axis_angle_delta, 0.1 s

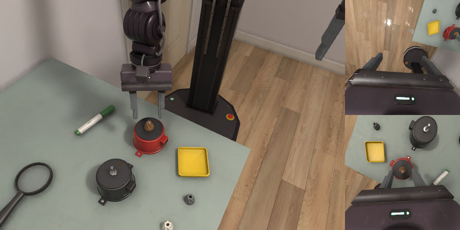R 585 -32 919, 25 12 -96, 43 -90 0, 50. L 522 325 1147, 0 0 -100, 0 -100 0, 110. Camera 938 141 1384, -61 -19 -77, -35 93 5

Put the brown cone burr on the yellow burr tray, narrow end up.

right position: 0.0 0.0 -0.5; rotation: 0.90 -0.33 -0.27 0.1
left position: 0.0 0.0 0.0; rotation: 0.77 -0.64 -0.01 0.1
